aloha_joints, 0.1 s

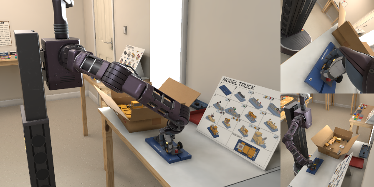R joints 79 79 -116 69 143 -67 -126, 358 -445 40, 9 0 -100, -1 100 0, 23, tips 12 22 104, 20 55 105, 5 60 105, -8 33 52, -18 33 46. Torso joints 679. Base. Camera -168 -1348 575, 40 87 -28, 91 -42 -1
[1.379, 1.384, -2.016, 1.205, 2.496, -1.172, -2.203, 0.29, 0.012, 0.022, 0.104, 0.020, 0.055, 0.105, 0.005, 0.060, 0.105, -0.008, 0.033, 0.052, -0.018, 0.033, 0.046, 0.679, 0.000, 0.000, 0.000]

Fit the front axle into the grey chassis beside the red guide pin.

[1.381, 1.384, -2.017, 1.206, 2.492, -1.170, -2.195, 0.09, 0.013, 0.028, 0.103, 0.020, 0.052, 0.105, 0.005, 0.055, 0.104, -0.009, 0.035, 0.050, -0.018, 0.034, 0.045, 0.679, 0.000, 0.000, 0.000]
